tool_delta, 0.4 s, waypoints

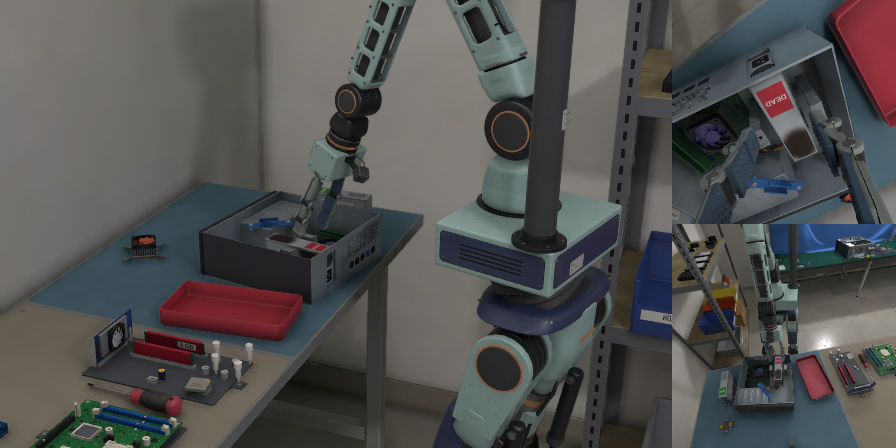R -46 802 1946, -31 94 14, -63 -10 -77, 58. Base. Camera 945, 0 38 92, 100 0 0

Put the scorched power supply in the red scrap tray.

R513504499505503481500 B500500500
